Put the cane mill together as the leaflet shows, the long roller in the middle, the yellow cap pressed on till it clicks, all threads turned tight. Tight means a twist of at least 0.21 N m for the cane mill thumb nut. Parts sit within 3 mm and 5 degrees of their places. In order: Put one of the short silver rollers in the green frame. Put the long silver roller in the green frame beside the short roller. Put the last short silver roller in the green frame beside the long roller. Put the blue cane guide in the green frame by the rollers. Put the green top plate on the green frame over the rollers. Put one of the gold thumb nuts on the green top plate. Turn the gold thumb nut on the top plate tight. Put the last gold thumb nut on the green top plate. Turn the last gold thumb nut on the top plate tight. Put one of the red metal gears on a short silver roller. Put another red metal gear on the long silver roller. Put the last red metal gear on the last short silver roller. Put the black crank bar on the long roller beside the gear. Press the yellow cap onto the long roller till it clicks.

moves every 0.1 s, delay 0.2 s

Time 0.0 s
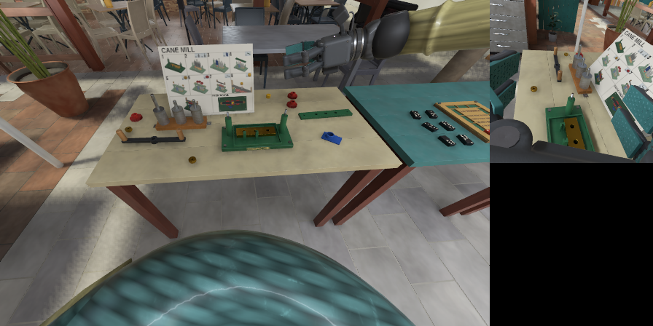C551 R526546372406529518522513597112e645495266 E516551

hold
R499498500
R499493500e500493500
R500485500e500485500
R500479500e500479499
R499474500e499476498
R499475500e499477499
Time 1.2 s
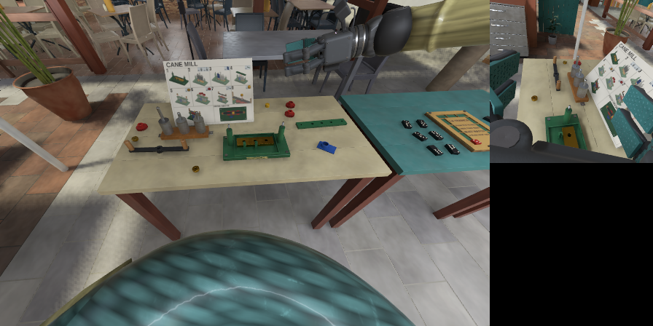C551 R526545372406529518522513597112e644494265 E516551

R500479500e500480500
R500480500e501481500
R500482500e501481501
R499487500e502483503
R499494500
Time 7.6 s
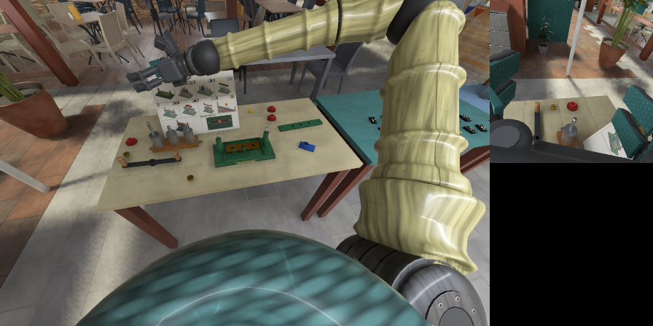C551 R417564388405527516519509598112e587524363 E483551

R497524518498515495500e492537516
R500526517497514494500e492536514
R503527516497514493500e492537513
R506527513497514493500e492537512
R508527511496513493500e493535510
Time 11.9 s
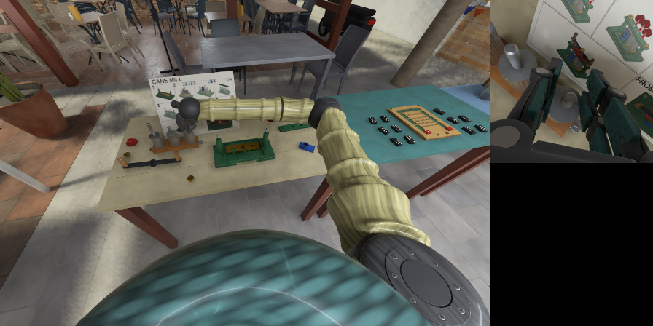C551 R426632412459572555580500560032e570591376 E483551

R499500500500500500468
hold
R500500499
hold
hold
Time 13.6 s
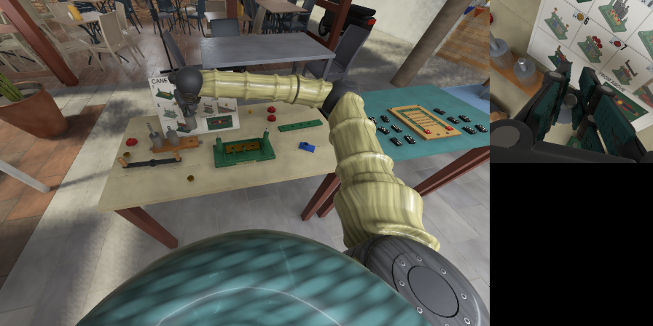C551 R441601403462573558583500555013e583574375 E483551

R547477481500504500500
R550474492500503500500
R550476500499503500500e543493481
R548491504500504500500e541502480
R543511505500505500500
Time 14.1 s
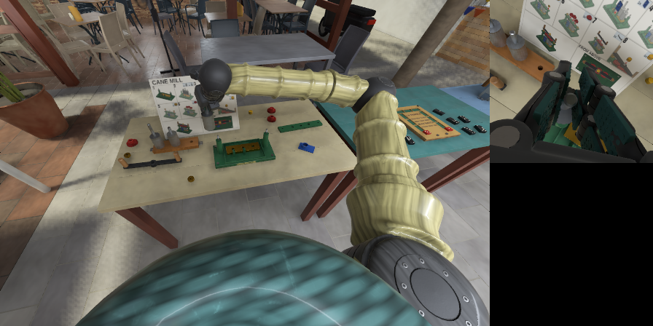C551 R466590394466572560587500550013e606569366 E483551

R530532503500504500500
R516543500500504500500
R506549497500503499500
R503544498500502499500e502523498
R503533499
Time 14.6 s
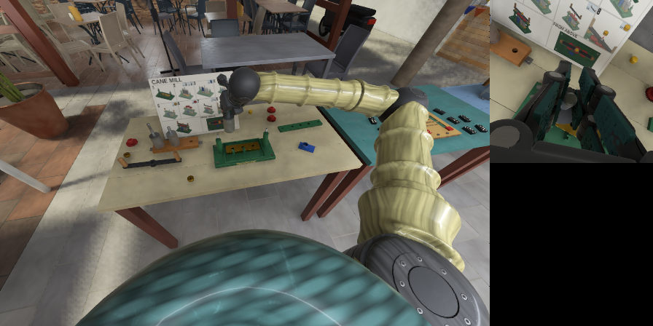C551 R482604395470572563590500543013e618577359 E483551

R502522500
R500508500
R499501498
hold
R500497498
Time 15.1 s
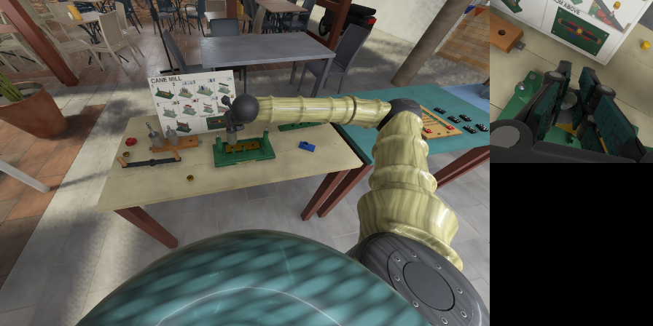C551 R483617396471572563591499542013e619582359 E483551

R499498498
R500503498
R500508498
R500510498
R500508498
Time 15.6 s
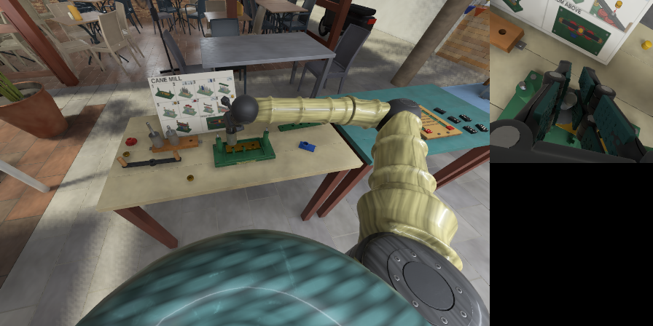C551 R483619396471572563591499542013e619583359 E483551

R500504498
hold
hold
hold
hold
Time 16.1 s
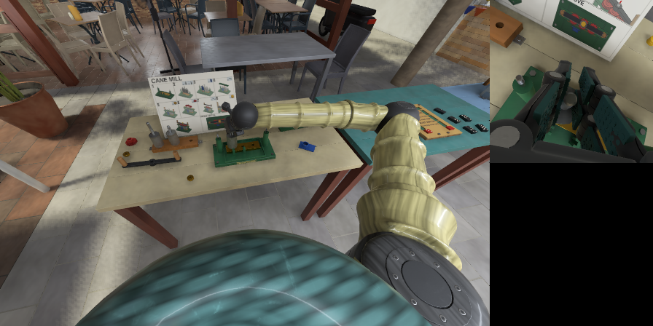C551 R483623396471572563591499542013e619584359 E483551

hold
R499496498
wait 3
R501498499
R501500499
R501502499
R500502499
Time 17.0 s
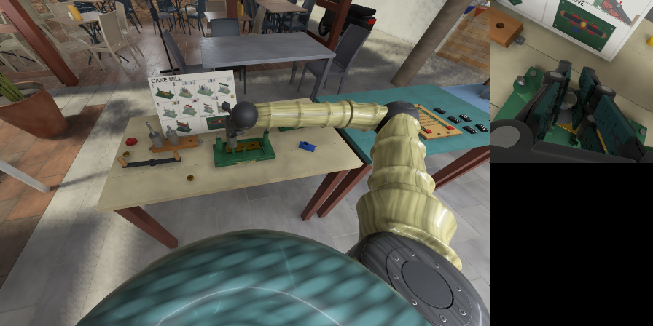C551 R483623396471572563591500542013e619584359 E483551

R500502499
R500502498
R500502498
R500501498
R500501499
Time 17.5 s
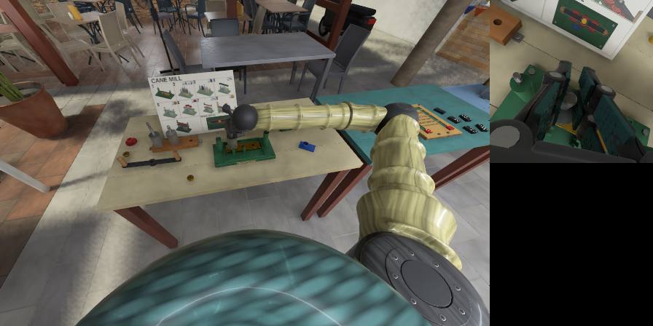C551 R483626396471572563591499542013e619586358 E483551

R500502499
R500502498
hold
hold
R499498499
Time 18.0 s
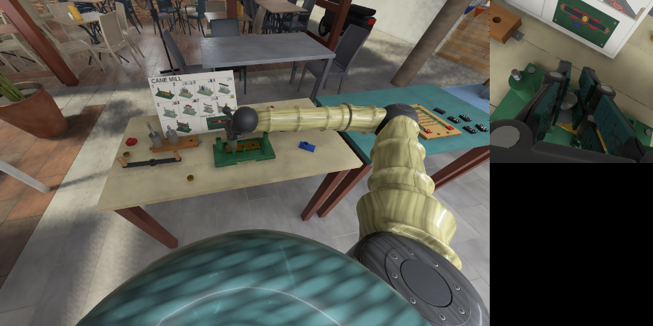C551 R483627396471572563591500542013e620586358 E483551

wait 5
R500497499
hold
hold
hold
R499499499500500500517
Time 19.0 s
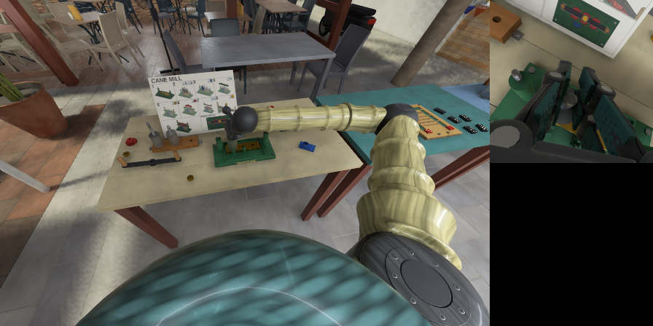C551 R483627396471572563591500542013e619586358 E483551

hold
hold
hold
R501499498
R503490494
R504479489
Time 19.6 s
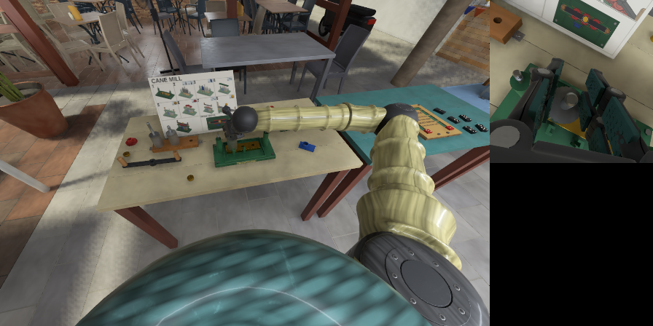C551 R483627396471572563591500542030e619586359 E483551

R503467487500499500500
R499459490500498500500e501482500
R491453495500496500500e494480505
R481457500500495500500e485480510
R467472503499494500500
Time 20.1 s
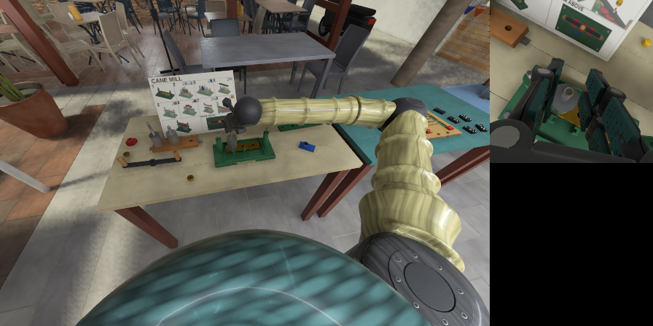C551 R484612391469572562590500544030e620579359 E483551

R456486505500494500500
R451502505500495500500e457502522
R449507505500495500534e455507522
R450511504500495500500
R449511504501495500500
